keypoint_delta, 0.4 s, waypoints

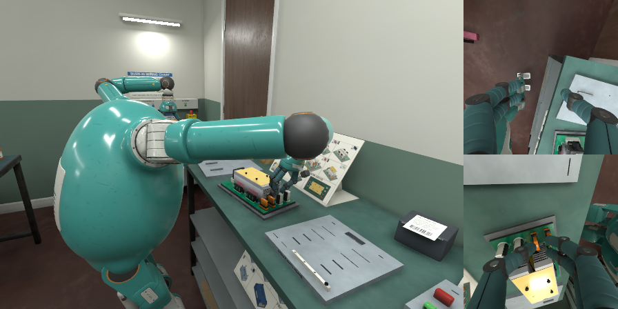R 180 369 746, -29 95 14, -88 -21 -42, 14, tips 0 -16 146, 12 15 146, -12 15 146. L -328 263 1218, 0 100 -1, 83 1 56, 62, tips 0 41 146, 12 -38 146, -12 -38 146. Base. Camera 482, 1 31 95, 100 -2 0

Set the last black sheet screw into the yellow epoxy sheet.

R522524347512499512499496524t500500500i500500500m500500500 L500500500500500501500500501t500499500i500500500m500499500 B500500500
